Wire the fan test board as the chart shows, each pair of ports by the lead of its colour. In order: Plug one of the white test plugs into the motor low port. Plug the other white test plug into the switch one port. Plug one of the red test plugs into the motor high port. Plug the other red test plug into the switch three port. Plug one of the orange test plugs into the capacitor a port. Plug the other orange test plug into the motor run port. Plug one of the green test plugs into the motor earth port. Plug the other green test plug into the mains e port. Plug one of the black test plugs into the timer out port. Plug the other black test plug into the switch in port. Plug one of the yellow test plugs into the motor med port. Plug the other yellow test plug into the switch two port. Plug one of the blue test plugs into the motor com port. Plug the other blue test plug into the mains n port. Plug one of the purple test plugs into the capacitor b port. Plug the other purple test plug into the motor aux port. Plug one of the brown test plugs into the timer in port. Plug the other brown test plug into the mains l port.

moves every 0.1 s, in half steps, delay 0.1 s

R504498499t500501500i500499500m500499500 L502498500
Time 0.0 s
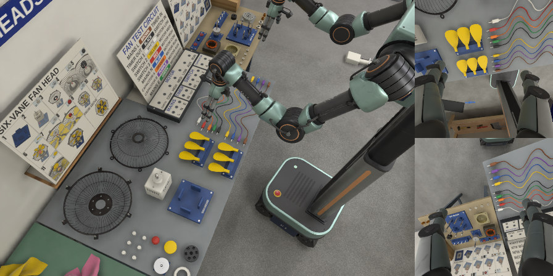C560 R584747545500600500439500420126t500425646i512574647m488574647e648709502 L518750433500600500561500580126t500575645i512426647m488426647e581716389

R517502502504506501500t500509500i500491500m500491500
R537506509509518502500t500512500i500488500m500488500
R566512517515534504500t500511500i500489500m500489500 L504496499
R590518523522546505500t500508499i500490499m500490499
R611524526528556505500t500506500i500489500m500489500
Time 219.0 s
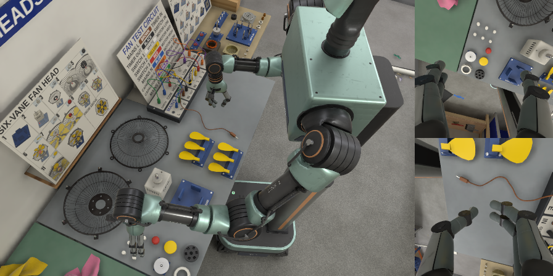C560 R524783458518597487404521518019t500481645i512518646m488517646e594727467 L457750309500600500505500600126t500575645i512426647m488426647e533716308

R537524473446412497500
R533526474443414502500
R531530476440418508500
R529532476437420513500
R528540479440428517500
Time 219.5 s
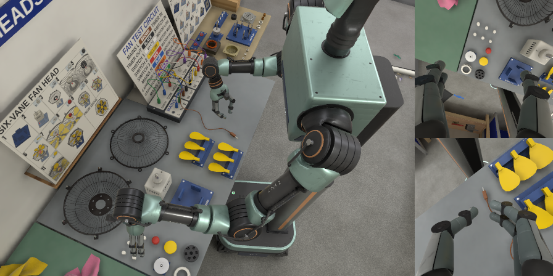C560 R533789451538585463422508438019t500481645i512518646m488517646e590727470 L457750309500600500505500600126t500575645i512426647m488426647e533716308

R526548479442434516500
R519552483455450511500
R512552491470466505500
R507532494486484501500
R504512499
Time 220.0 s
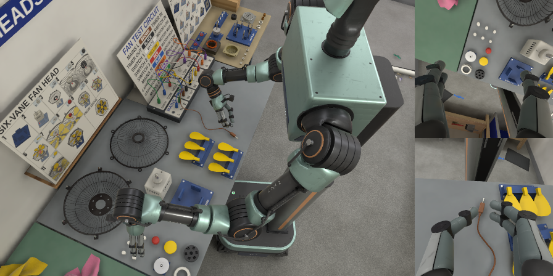C560 R538802446550571451457471414019t500481645i512518646m488517646e582728466 L457750309500600500505500600126t500575645i512426647m488426647e533716308

hold
hold
R514512488
R523530478500502500500
R525544475500504500500
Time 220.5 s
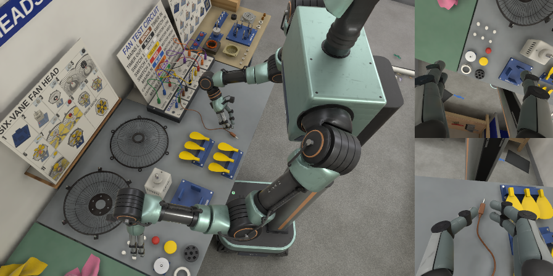C560 R540804445551571451457471414019t500481645i512518646m488517646e581729465 L457750309500600500505500600126t500575645i512426647m488426647e533716308

R519548483t500504500i500496500m500497500
R510542491m500496500
R503532497t500505500i500495500m500496500
R500516502t500504500i500495500m500496500
Rt500504500i500495500m500496500
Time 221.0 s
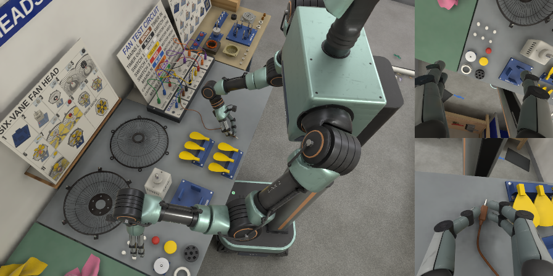C560 R543814442550570450456471415011t500486645i512514646m488514646e580729461 L457750309500600500505500600126t500575645i512426647m488426647e533716308

Rt500504500i500495500m500496500
Rt500499500i500495500m500501500
Ri500495500
Ri500495500
Rt500508497i500496498m500493498
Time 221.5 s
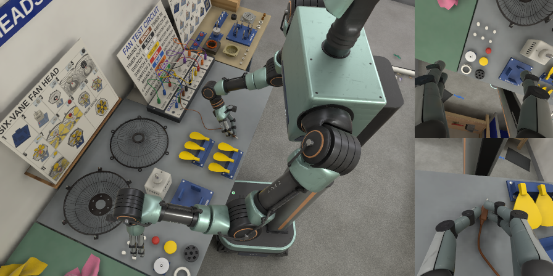C560 R543815442550571450456471415006t500487646i512507647m488514647e579729461 L457750309500600500505500600126t500575645i512426647m488426647e533716308

Rt500521490i500488493m500483493
R502496500t500530482i500481488m500475488
R500480500t500529482i500482489m500472486
R494460501500500502500t500526483m500471484
R481434507504500507500t500525484m500469484
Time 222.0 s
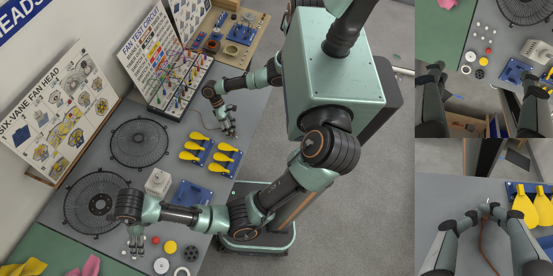C560 R542812442550571450456471415000t500494643i512498642m488514647e580729461 L457750309500600500505500600126t500575645i512426647m488426647e533716308

R466416512508498515500
R447412519517494529500m500469483
R431416523527490545500
R418424526534488555500
R408430529537488561500
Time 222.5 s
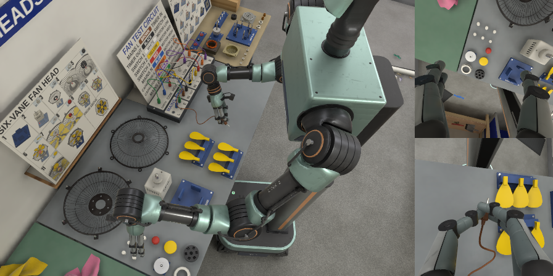C560 R529792447531588465468475409000t500494643i512497642m488514647e588728464 L457750309500600500505500600126t500575645i512426647m488426647e533716308

R401442532540488562500
R395452534540488564500
R399466533540488562500
R401476532540488564500
R409488532541488566500
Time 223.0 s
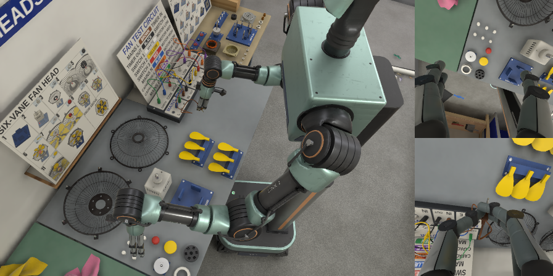C560 R502780456480598499486497401000t500494643i512497642m488514647e592729456 L457750309500600500505500600126t500575645i512426647m488426647e533716308

R415500531541488566500t500524485m500468482
R419524530537488557500
R413548530533490550500
R430572523520494532500
R458586512508496515500
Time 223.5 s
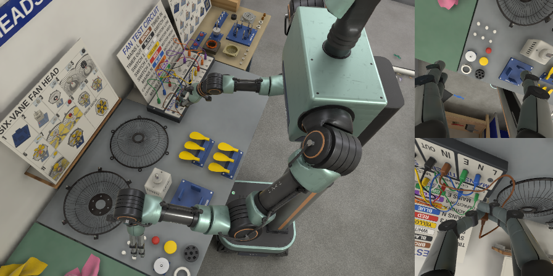C560 R478785465436573524491523403000t500494643i512497642m488514647e595729447 L457750309500600500505500600126t500575645i512426647m488426647e533716308

R483580506
R497562503
R504532501
R504512501
hold
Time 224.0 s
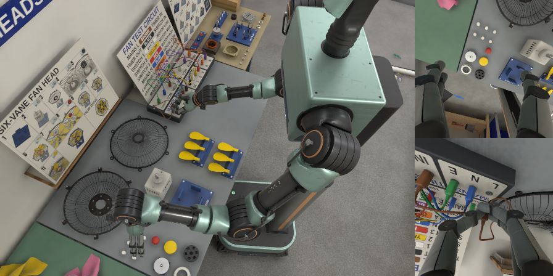C560 R474800466433570524491525403000t500494643i512497642m488514647e587730448 L457750309500600500505500600126t500575645i512426647m488426647e533716308

hold
Rt500523486m500468481
hold
R502500500
R502506500
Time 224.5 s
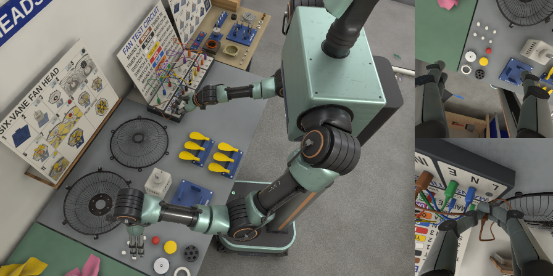C560 R474800466433570524491525403000t500494643i512497641m488514647e587730448 L457750309500600500505500600126t500575645i512426647m488426647e533716308

R502510501
R502512501500500502500
R502510501
R502510500
R502512501
